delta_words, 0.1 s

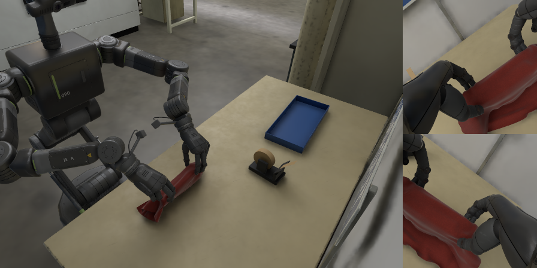R -116 709 538, 24 97 3, 84 -19 -51, 39, tips 16 15 125, 24 70 125, 8 69 127, -10 43 56, -22 42 51. L -22 708 654, 2 97 -24, -67 19 72, 38, tips 18 -12 125, 24 -67 126, 8 -65 127, -10 -43 56, -22 -42 51. Base. Camera 1592, 0 64 76, 100 0 0

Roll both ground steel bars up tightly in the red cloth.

R right 22 down 10 near 18 tipaway 6 tipleft 7 close 15t503547483i498480494m498477490r500499500l500500500 L right 23 down 10 near 17 tipaway 6 tipleft 7 close 15t502450483i497523492m498523489r500500500l501501501 B500500500
